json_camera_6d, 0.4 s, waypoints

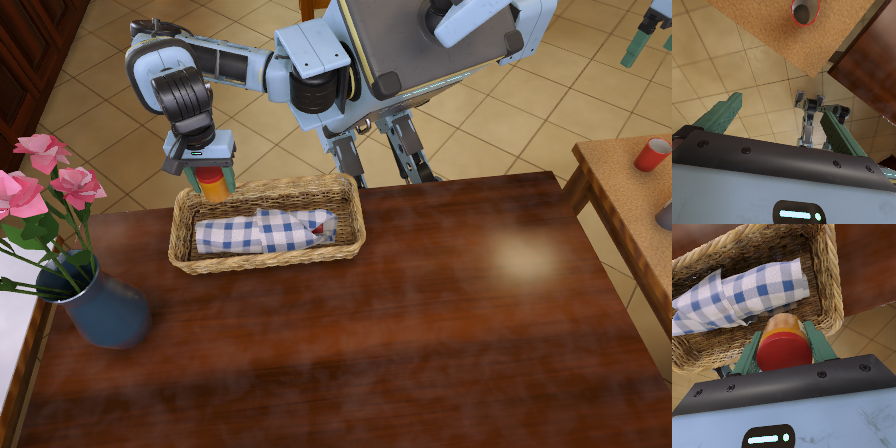R -237 -75 817, 2 61 79, -100 1 1, 55. L 630 -345 837, 2 56 83, -90 38 -24, 110. Base. Camera 760, -2 -56 -83
{"right": {"position": [-0.237, -0.075, 0.817], "rotation": [0.000, 0.792, -0.610, -1.000, 0.012, 0.015], "gripper": 0.055}, "left": {"position": [0.630, -0.345, 0.837], "rotation": [0.444, 0.736, -0.512, -0.896, 0.375, -0.237], "gripper": 0.110}, "base": [0.000, 0.000, 0.000]}

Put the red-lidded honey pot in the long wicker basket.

{"right": {"position": [-0.238, -0.054, 0.858], "rotation": [0.003, 0.795, -0.607, -1.000, 0.013, 0.012], "gripper": 0.045}, "left": {"position": [0.631, -0.345, 0.837], "rotation": [0.444, 0.736, -0.511, -0.896, 0.375, -0.238], "gripper": 0.110}, "base": [0.000, 0.000, 0.000]}
